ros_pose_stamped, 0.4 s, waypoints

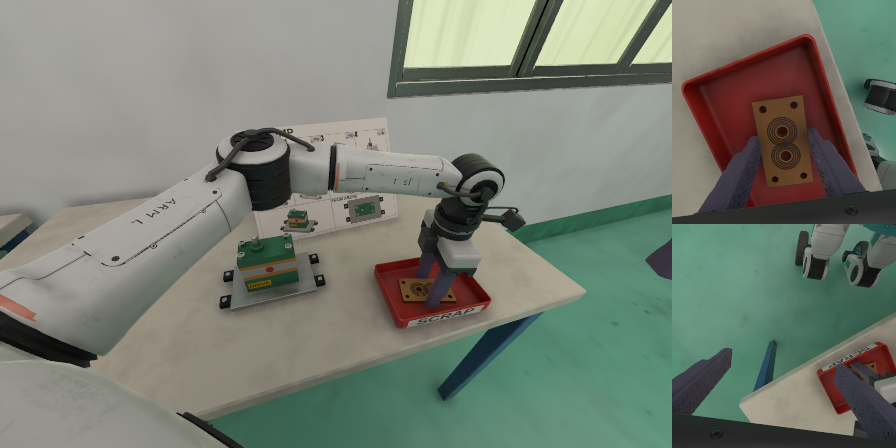R 399 -259 273, 0 1 -100, 0 100 1, 128. L 498 -27 18, 0 0 -100, -92 -40 0, 58. Base. Head 24 38. Camera 148 35 427, 72 32 -62, 40 -92 0
right_pose: {position: {x: 0.3994, y: -0.2589, z: 0.2729}, orientation: {x: 0.000, y: -1.000, z: -0.004, w: 0.002}}
right_gripper: {position: 0.1280}
left_pose: {position: {x: 0.4981, y: -0.0274, z: 0.0178}, orientation: {x: -0.837, y: 0.547, z: -0.001, w: 0.001}}
left_gripper: {position: 0.0578}
base: {forward: 0.0000, left: 0.0000, turn_left: 0.000}
head: {pan: 0.414, tilt: 0.668}

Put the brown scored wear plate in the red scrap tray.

right_pose: {position: {x: 0.3997, y: -0.2590, z: 0.2727}, orientation: {x: 0.000, y: -1.000, z: -0.004, w: 0.002}}
left_pose: {position: {x: 0.4973, y: -0.0278, z: 0.0158}, orientation: {x: -0.837, y: 0.547, z: 0.000, w: -0.002}}
left_gripper: {position: 0.0725}
base: {forward: -0.0002, left: 0.0000, turn_left: 0.000}
head: {pan: 0.412, tilt: 0.667}
